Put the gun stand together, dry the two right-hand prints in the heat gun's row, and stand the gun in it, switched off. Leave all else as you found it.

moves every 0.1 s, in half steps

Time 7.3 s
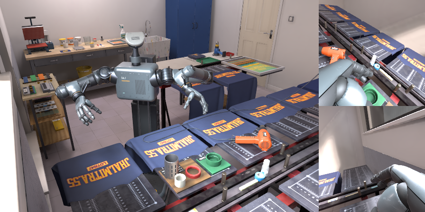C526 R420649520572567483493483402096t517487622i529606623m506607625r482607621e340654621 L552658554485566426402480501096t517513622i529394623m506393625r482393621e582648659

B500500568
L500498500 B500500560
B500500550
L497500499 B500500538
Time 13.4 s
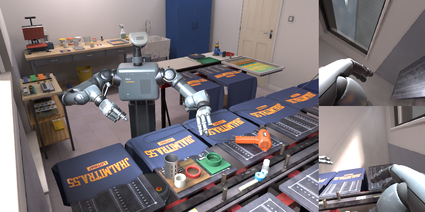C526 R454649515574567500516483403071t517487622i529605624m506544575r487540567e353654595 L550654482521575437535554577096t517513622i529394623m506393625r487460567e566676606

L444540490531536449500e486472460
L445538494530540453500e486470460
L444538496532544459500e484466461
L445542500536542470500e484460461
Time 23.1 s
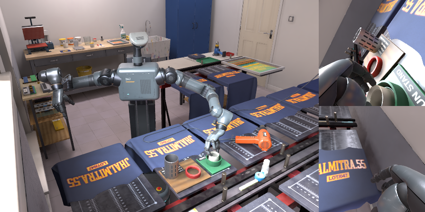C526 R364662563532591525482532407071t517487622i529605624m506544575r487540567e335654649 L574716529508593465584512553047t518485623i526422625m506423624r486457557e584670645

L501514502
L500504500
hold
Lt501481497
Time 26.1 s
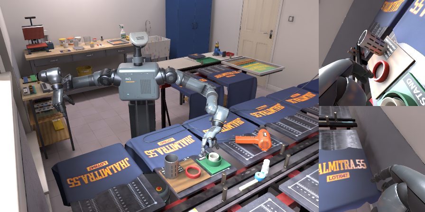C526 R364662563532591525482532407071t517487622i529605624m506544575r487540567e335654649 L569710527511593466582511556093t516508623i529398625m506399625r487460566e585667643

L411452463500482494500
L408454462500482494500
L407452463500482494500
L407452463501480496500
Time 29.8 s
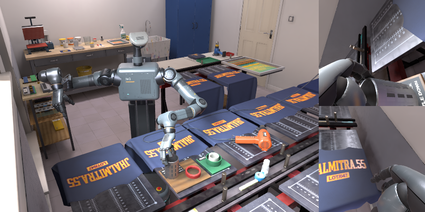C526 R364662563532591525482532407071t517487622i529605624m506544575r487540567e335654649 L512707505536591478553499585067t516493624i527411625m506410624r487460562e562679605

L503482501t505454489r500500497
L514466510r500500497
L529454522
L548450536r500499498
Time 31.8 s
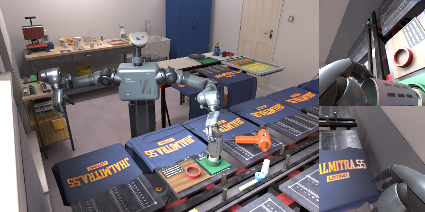C526 R364662563532591525482532407071t517487622i529605624m506544575r487540567e335654649 L574688528536591478553500585067t517493624i527411625m506410624r486457556e588659645

hold
L498510501
L497522503
L498534505502500499500
L495540504
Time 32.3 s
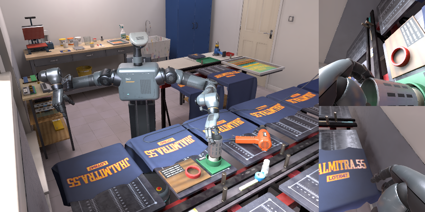C526 R364662563532591525482532407071t517487622i529605624m506544575r487540567e335654649 L574693529536591478553499585067t517494624i527411625m506410624r486457556e587660645

L496546501
L499546503
L501542502
L501540502
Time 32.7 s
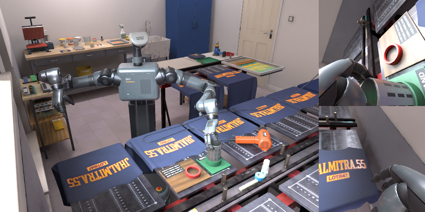C526 R364662563532591525482532407071t517487622i529605624m506544575r487540567e335654649 L574702529536591478553499585067t517494624i527411625m506410624r486457556e586664646

L498534501
L498528501
L499528503
L499536504
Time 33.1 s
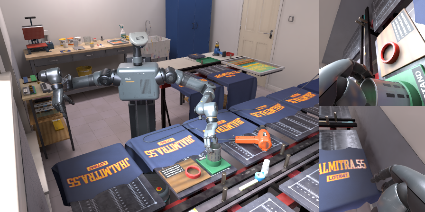C526 R364662563532591525482532407071t517487622i529605624m506544575r487540567e335654649 L573706528536590477553500585067t515494624i527411625m506410624r486457556e585667647

L503540503
L503542503t506453489
L501538504
L501532504
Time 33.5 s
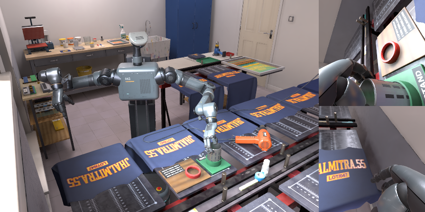C526 R363662564532591525482531407071t517487622i529605624m506544575r487540567e335654649 L573707528537590476553501585066t513494623i527412625m506410624r486457556e585668647

L503520503
L503504503
L501494504
L501486504
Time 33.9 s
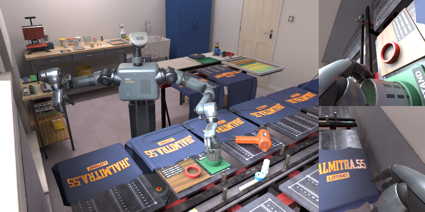C526 R364662563532591525482532407071t517487622i529605624m506544575r487540567e335654649 L573707528536591478553500585067t514494624i527412625m506410624r486457556e585667647

L499484504
hold
hold
R499500503 L499488504t501475498i499512500m500512499
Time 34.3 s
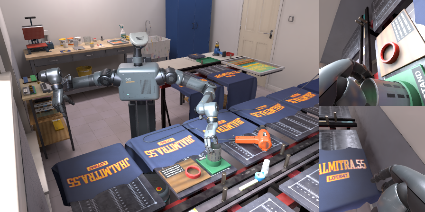C526 R364662563532591525482532407071t517487622i529605624m506544575r487540567e335654649 L574706528535591479553499585067t515494624i527411625m506410624r486457556e586666647

L501492502500500500500t500501500i500501500m500501500
L501496502i500499500m500499500
L501498502t500502500i500499500m500499500
L501500502t500501500i500499500m500499500
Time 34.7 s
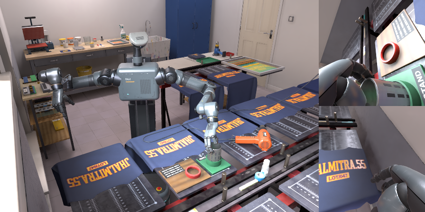C526 R364662563532591525482532407071t517487622i529605624m506544575r487540567e335653649 L574706529535591479553499585073t515497624i528408625m506407625r486457556e585666646

R499500503 L500500500t500502500i500498500m500499500
L500492500t501509499i501493500m500493500r500501504
L500482500t501507500i501492500m500492500r500501505
L496468499t501509500i501491500m500489500r500501505
L485458494501498502500t501510499i501492499m500492500r500501505
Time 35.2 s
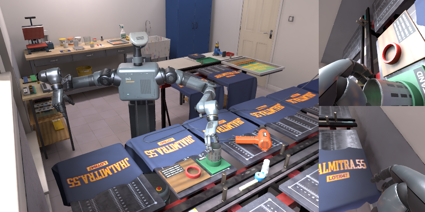C526 R364662563532591525482532407071t517487622i529605624m506544575r487540567e335654649 L574703529536591479553499585091t516505624i529399624m506398625r487458561e586665646

L459460485502492506500r500501505
L433470477503488508500r500501504
L413480469503486509500t500501500i500501500
L407488463504486511500m500501500
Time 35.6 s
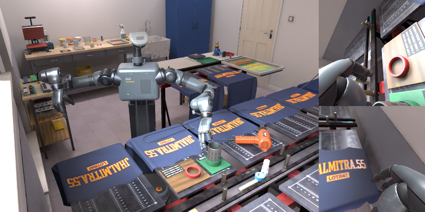C526 R364662563532591525482532407071t517487622i529605624m506544575r487540567e335654649 L561696524532593483547500588096t517513622i529396624m506393625r487460566e585666637

L417508457504486511500i500499500
L432532450503488509500
L451558443503490509500
L465570440503492508500
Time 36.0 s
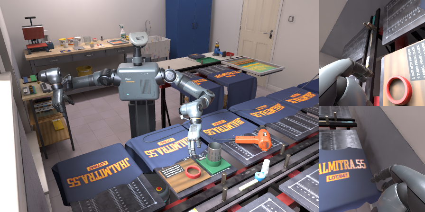C526 R364662563532591525482532407071t517487622i529605624m506544575r487540567e335654649 L545702514527596489538500592096t517512622i529395624m506394625r487460566e577673622

L475562453502494506500
L485542469499496504500
L495520485
hold
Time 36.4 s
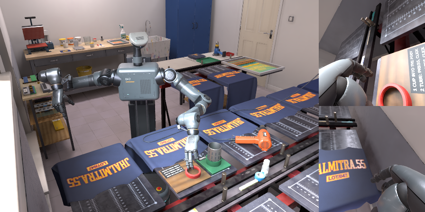C526 R364662563532591525482532407071t517487622i529605624m506544575r487540567e335654649 L541711507524597491535500594096t517512622i529395624m506394625r487460566e572678616

hold
hold
L500500500
hold
L500508500
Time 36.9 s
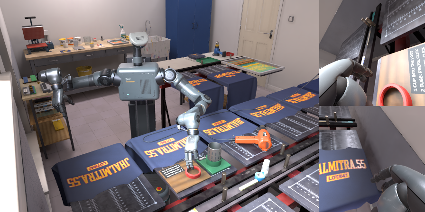C526 R364662563532591525482532407071t517487622i529605624m506544575r487540567e335654649 L541711506524597491535501594096t517512622i529395624m506394625r487460566e572678616

L502520499502498499500
L502540499
L501556497
L499560498
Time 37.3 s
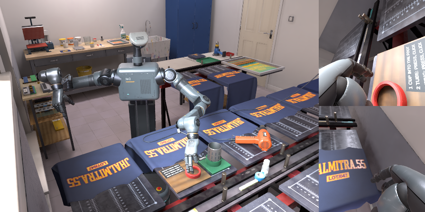C526 R364662563532591525482532407071t517487622i529605624m506544575r487540567e335654649 L542719506524597492534499594096t517512622i529395624m506394625r487460566e570680617

L500552500
L500538500t500495502i499508501m500505500
L501522502
L501510502i499506500m500505500
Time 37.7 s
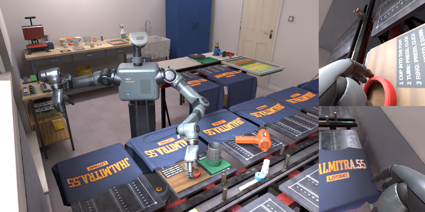C526 R364662563532591525482532407071t517487622i529605624m506544575r487540567e335654649 L542727506524597492534500594095t517510623i528400625m506397625r487460566e568683617

Lt500494500i500504500m500505500
Li500505500m500505500
Lt500496500i499506500m500505500
Lt500495500i500505500m500505500
